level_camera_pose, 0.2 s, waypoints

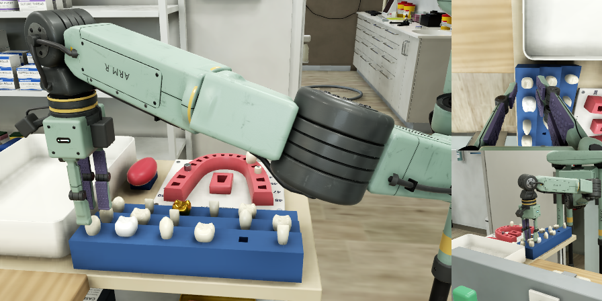R -209 310 541, 0 100 0, 11 0 99, 34. Base. Camera 402, -1 38 92, 100 1 0
R448577385500600500511500599034 B500500500

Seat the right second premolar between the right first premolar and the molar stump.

R448583386
